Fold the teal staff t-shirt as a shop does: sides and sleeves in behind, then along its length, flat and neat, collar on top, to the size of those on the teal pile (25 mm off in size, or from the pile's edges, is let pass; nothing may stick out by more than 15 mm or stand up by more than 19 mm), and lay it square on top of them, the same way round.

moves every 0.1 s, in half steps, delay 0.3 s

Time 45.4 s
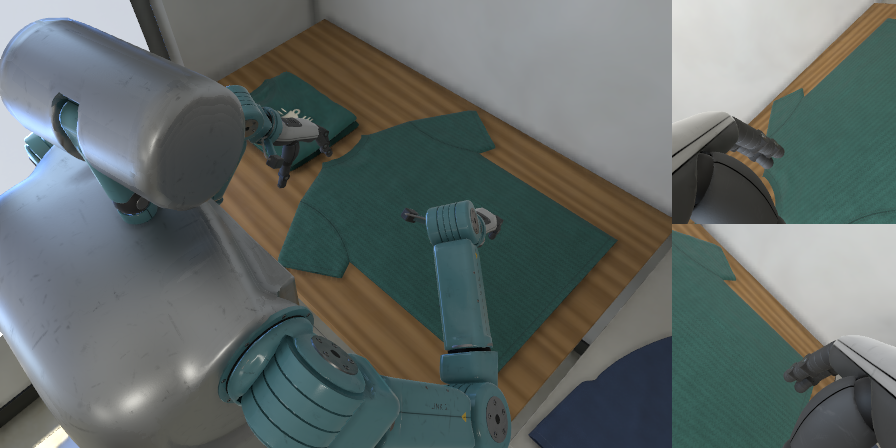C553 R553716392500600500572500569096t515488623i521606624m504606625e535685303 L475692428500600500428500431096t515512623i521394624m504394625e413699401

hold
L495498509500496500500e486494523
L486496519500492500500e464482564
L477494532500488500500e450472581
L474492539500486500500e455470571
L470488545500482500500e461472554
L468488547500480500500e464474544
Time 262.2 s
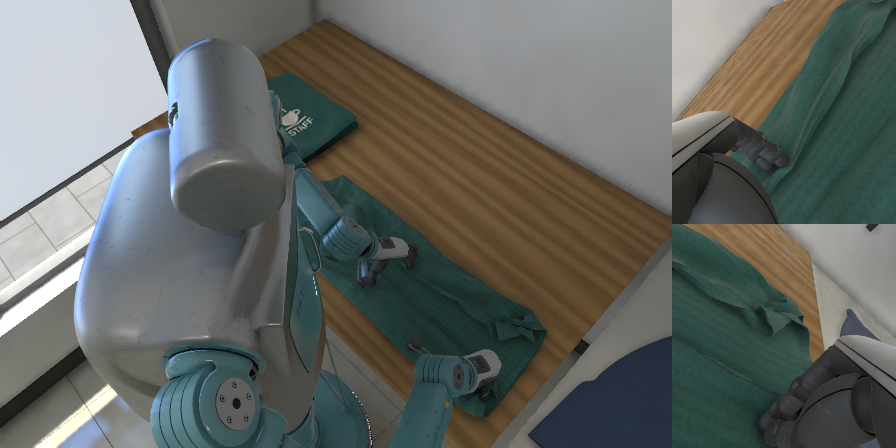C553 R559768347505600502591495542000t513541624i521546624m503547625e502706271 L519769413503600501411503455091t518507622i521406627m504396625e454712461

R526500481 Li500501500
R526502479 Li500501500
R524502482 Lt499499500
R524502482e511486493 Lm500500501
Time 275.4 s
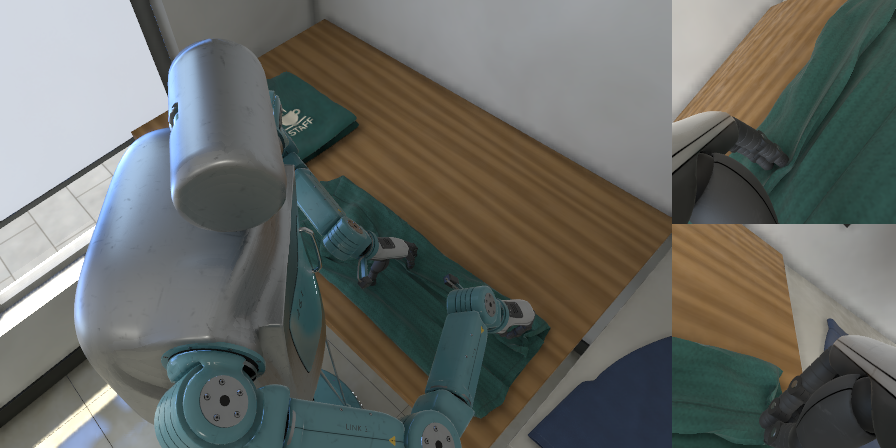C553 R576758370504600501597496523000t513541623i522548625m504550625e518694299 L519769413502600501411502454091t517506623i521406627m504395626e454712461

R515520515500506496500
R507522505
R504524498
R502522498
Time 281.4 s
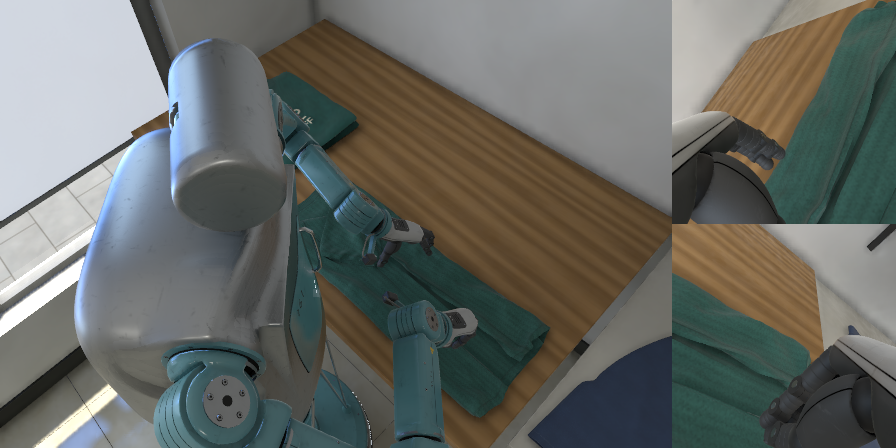C553 R543751362500600500590500543000t513541623i522548625m504550625e514696278 L527757416502600501403502477096t515511624i521396625m504395625e461702471

R464506526500476500500e507494511 L517500514498532500500
R464506528500474500500 L519502512498532500500
R463506528500474500500 L519502512500532500500
R463506528500476500500 L517502512500532500500
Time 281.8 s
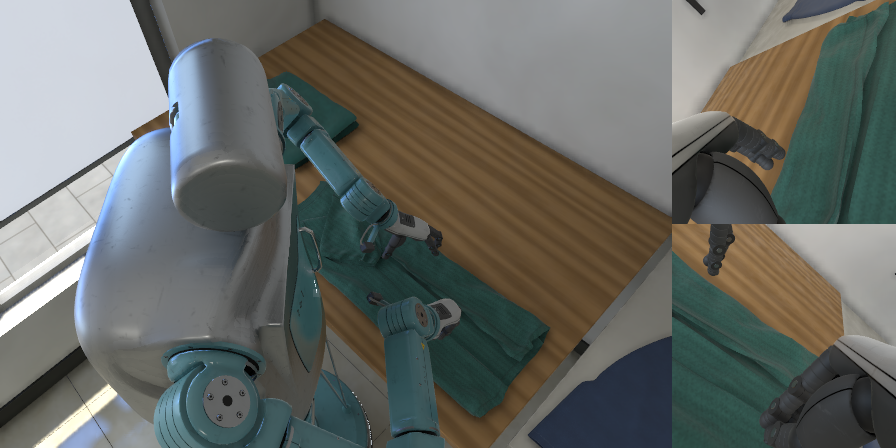C553 R536752368500600500582500557000t513541623i522548625m504550625e515696280 L531757419502600501400502498096t515511624i521396625m504395625e463695478

R463508528500478502500 L517502512500532500500
R463508528500480502500 L517502510500532500500
R462510526500482500500 L517502510500532500500
R464512526500482500500 L517502510500532500500
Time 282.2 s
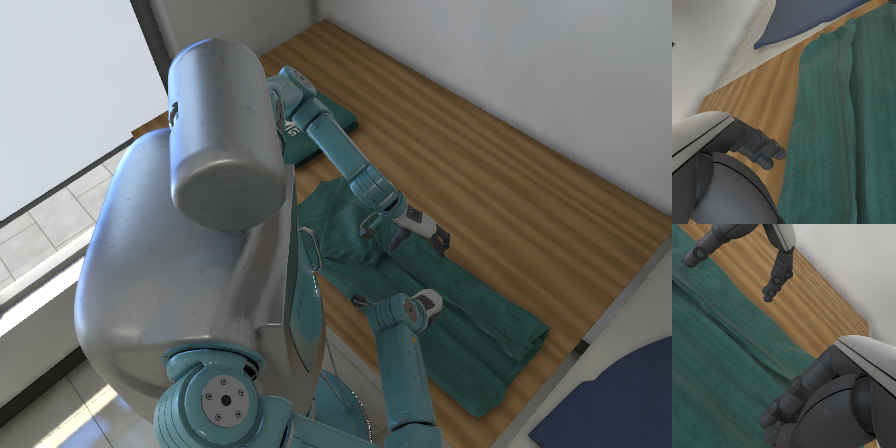C553 R529754373500600500571500571000t513541623i522548625m504550625e515696283 L535758421502600500402502521096t515511624i521396625m504395625e466688482

R466514525500484500500 L515504511498528500500
R468516525500484500500t500502499 L515508511498526500500
R468516523500484500500 L513510509500524500500
R470514521500486500500e502502520 L513512509500522500500
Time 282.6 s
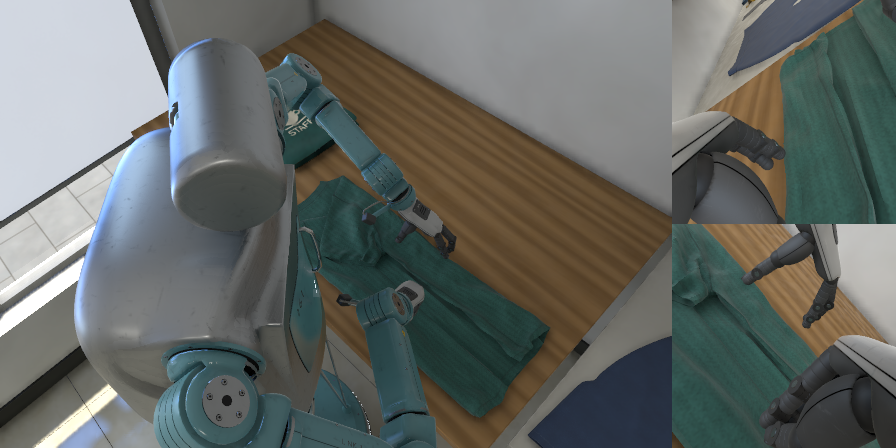C553 R521756379500600500560500580000t513541623i522548625m504550625e515698287 L538758423502600500410502543096t515511624i521396625m504395625e469683484

R472514519500486500500 L511512507500520500500
R476514518500488500500 L511514507500520500500
R478514518500488502500 L509514505500518500500
R479512514500490500500 L509512505500516500500
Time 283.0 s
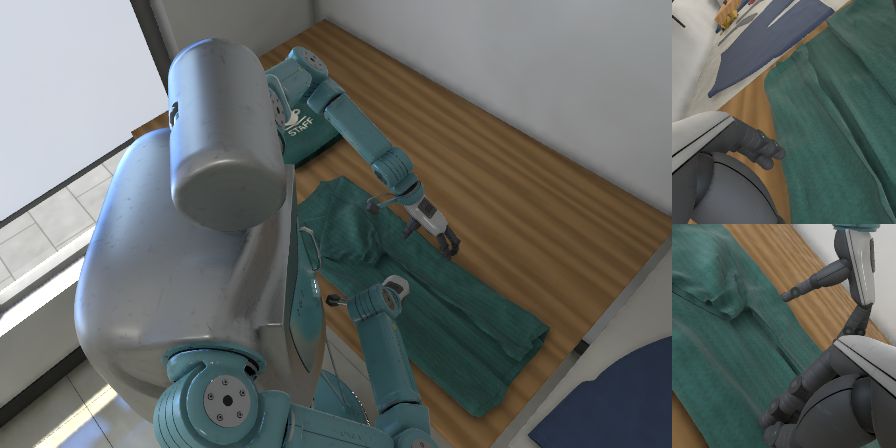C553 R514759384500600499551500586000t512541623i522548625m504550625e514699292 L541761425501600499419502558096t515511624i521396625m504395625e473681484

R481512512500490500500 L506510503500514500500
R485512510t501503499 L506508503500512500500
R492510505 L502510502
R498512502 L500510500
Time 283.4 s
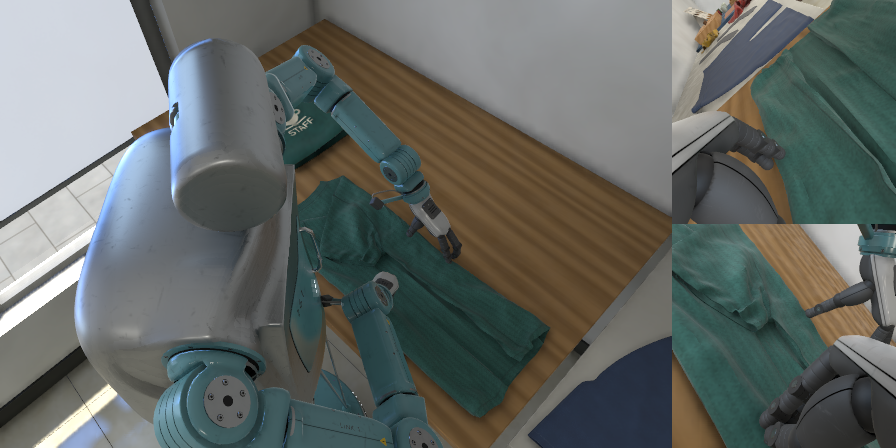C553 R510762387500600499544501590000t512541623i522548625m504550625e514700295 L543763426501600499426502567096t515511624i521396625m504395625e476680483

R500514500502498500500 L500514500
R500516500t501505499i500500499m500494499 L500516500
R500516500500500500500t502509497i500496498m500493498 L500516500
R500516500t502512497i499495498m500493498 L500514500
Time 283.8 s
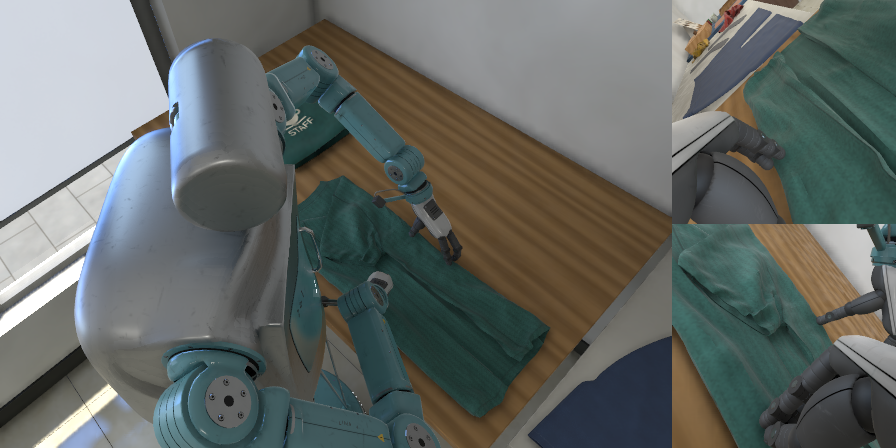C553 R508764388500600499543501590000t513541623i522548625m504550625e513701295 L543765427501600499428502570096t515511624i521396625m504395625e477681483

R500514500i499496498 L500512500
R500510500t503513496i499496498 L500510500
Ri499496498
Rt503513496 Lm500501500
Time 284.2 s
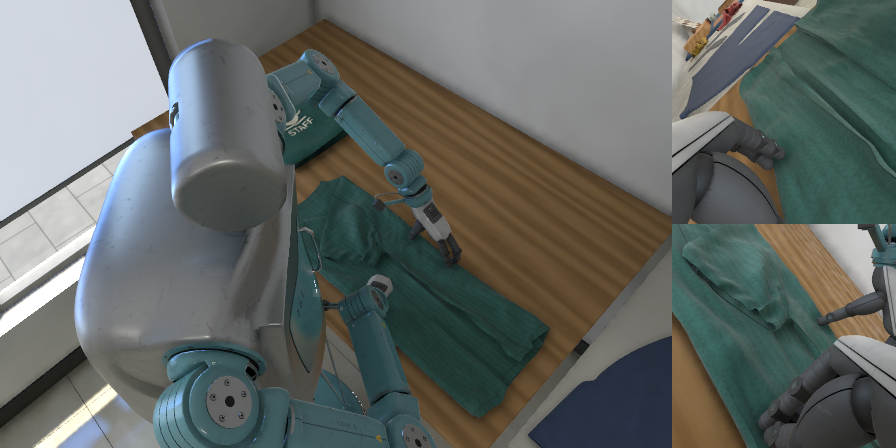C553 R508768388500600500542500591000t512541623i522546624m504548626e511703295 L543768427501600499428502570096t515511624i521396625m504395625e478683482

hold
Rt504514496i498496498 Lm501501500
Lt500499500
L500502502i500499500
R500502498i499495498 L502502504e506494501
L505502506
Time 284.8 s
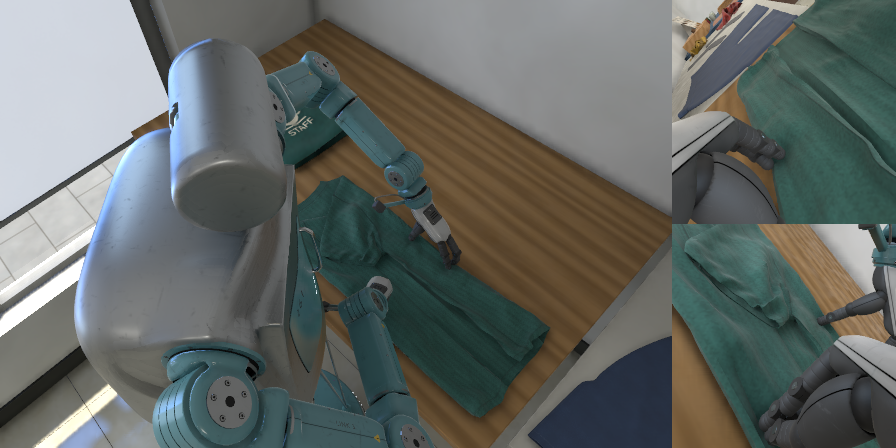C553 R508768388500600500542500591000t512542624i521545624m503548626e511703296 L543769427501600499428502570096t515511623i521396625m505396625e478683482

R498502498 L507500505
R498500496 L509500505
R498502496 L509502507m499500500
R498502496 L507502505
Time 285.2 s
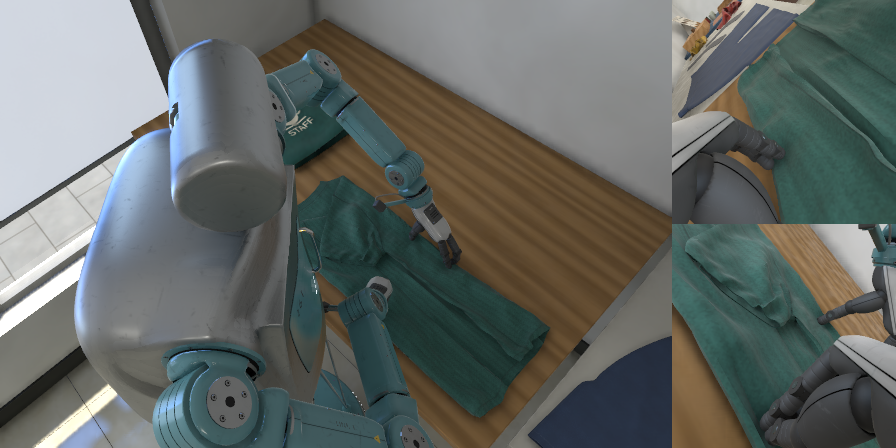C553 R508768388500600500542500591000t512542624i521546624m503548626e511703295 L544769428501600499428502570096t516511623i521396625m505396625e479682482

L507500505t499499500
R498502498 L507500505
R498502498 L505502506i499499499
L502502504t499499500
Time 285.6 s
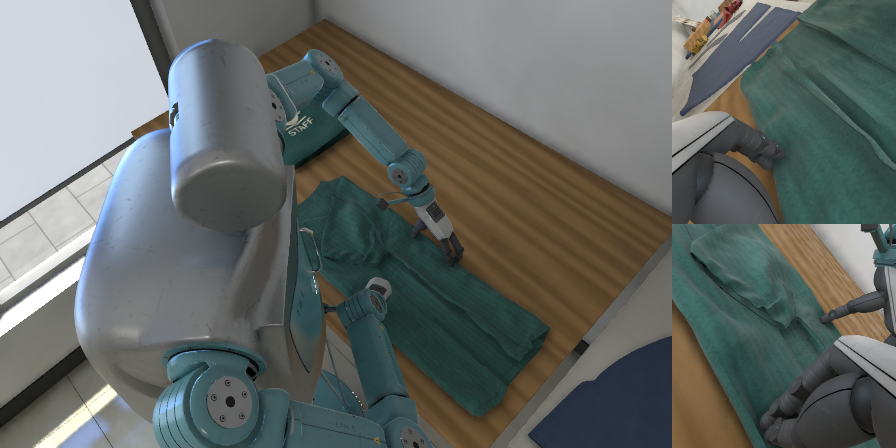C553 R508768387500600500542500591000t512543624i521546624m503548626e511703295 L546769429501600499428502570096t516510623i521396625m504396625e480682482

hold
Lt499498499i500497499
Lt499497500i500496499
Lt499496500i500495498
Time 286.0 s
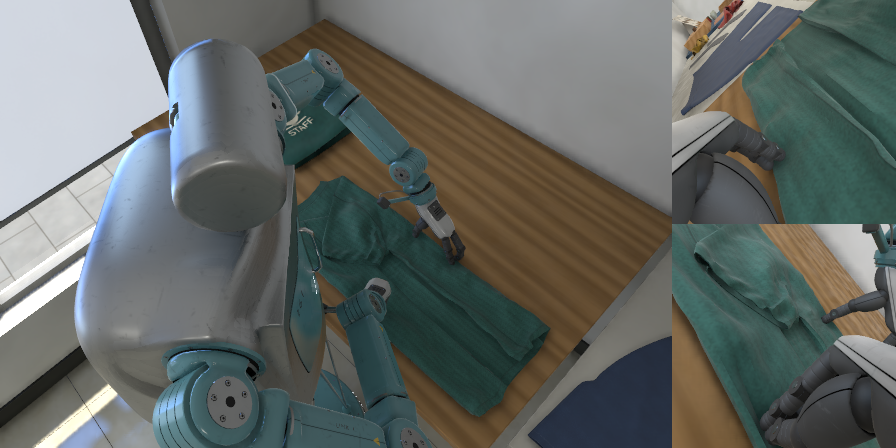C553 R508768387500600500542500591000t512543624i521546624m503548626e511703295 L546769429501600499428502570096t516510623i520399626m504396625e480682482

Lt499496501
Lt499496501
Li501500500
Li501502501
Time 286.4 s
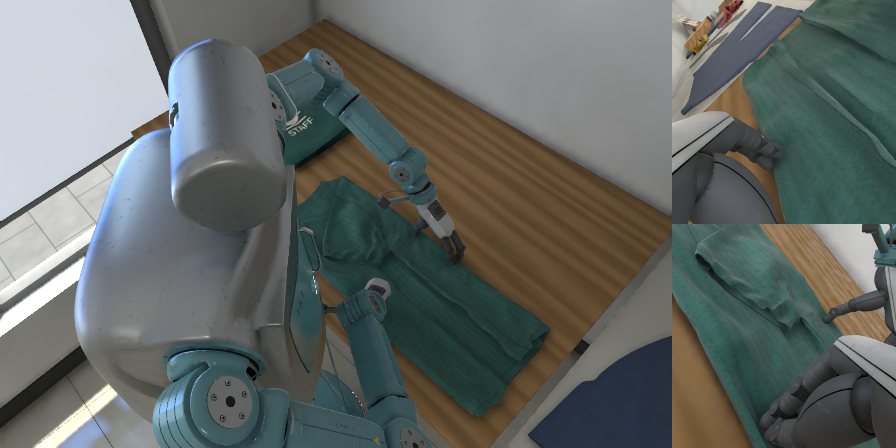C553 R508768387500600500542500591000t512543624i521546624m503548626e511703295 L546769430501600499428502570096t516508623i521394624m504396625e480682482

hold
Lt499498500
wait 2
Li500501500
hold
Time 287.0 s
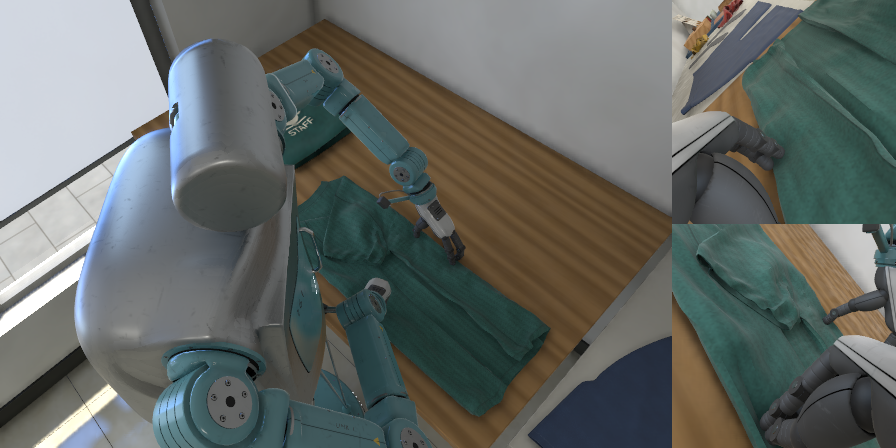C553 R508768387500600500542500591000t512543624i521546624m503548626e511703295 L546769430501600499428502570096t515507623i521396625m504396625e480682482

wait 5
Lt500499501
Li499501500
Li499502500
Lt500499500i499502501
Li500500501
Li501499500
Li501499500
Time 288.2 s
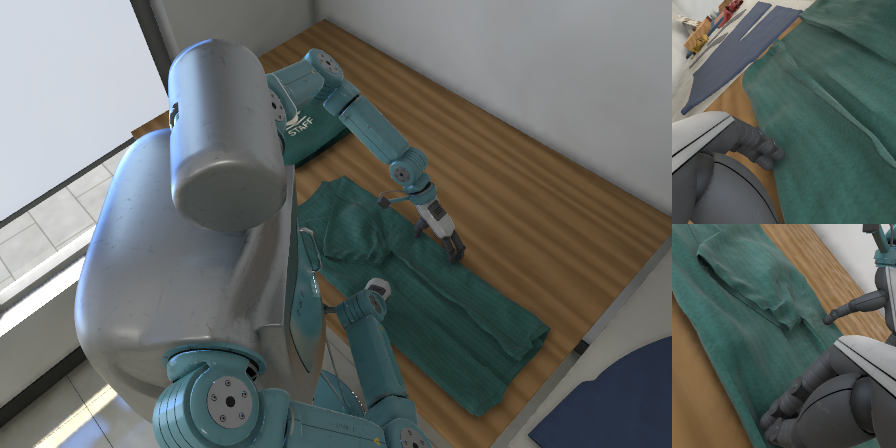C553 R508768387500600500542500591000t512543624i521546624m503548626e511703295 L546769430501600499428502570095t515507624i520397625m504396625e480682482

hold
Lt500499500i500497499
Li500498499
hold
